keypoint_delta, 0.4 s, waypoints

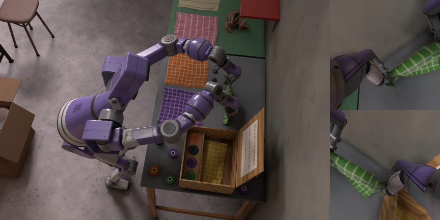R 326 1634 922, 0 100 0, 99 0 -14, 0, tips 15 30 124, 20 43 123, 4 45 125, -13 47 122. L 352 1634 1102, 0 100 0, -99 0 14, 0, tips 15 -32 124, 21 -46 124, 4 -45 125, -12 -47 122. Base. Camera 2583, -1 87 49, 100 1 0

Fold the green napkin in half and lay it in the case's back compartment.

R469428494508501500516499499t501509498i500498500m500499499r500500500 L468427496511501498511499498t500493498i499505498m500501499 B500500500
